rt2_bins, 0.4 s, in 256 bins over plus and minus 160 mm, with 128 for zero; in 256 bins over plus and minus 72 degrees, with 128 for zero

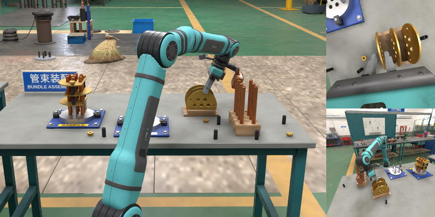R 557 -554 123, 14 39 -91, 94 -35 0, 23. Base. Camera -1176 277 680, 89 -32 -32, -34 -94 0

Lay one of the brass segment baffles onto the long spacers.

0 129 130 123 128 128 128 201 128 128 128
